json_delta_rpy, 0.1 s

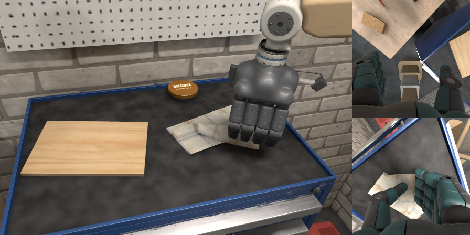R 329 -570 1013, 0 -1 -100, -22 97 -1, 18, tips 0 -23 180, 43 21 184, 14 21 184, -14 21 184, -43 21 184. L 655 -26 1133, 0 0 -100, 0 -100 0, 156, tips 0 97 180, 43 -93 183, 14 -93 183, -14 -93 183, -43 -93 183. Camera 230 3 1456, 38 -70 -61, -86 -50 4

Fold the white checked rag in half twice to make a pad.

{"right": {"position": {"x": 0.8, "y": -5.1, "z": -6.6}, "rotation": {"roll": 0.0, "pitch": -0.2, "yaw": 0.4}}}
